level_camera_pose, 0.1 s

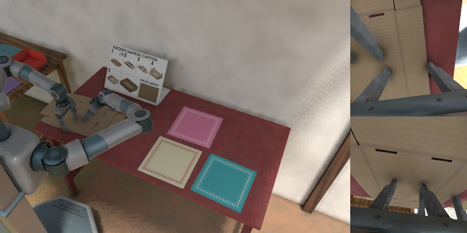R -524 1339 1363, -61 76 22, -33 0 -94, 64. L -609 1342 1283, 2 100 3, -33 4 -94, 101. Base. Camera 2158, 1 70 71, 100 -2 0
R369835591439576522467500406064 L348835571502600503467504406101 B500500500

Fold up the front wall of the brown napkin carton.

R369837591439577521467500406064 L348834571502600503467504406100
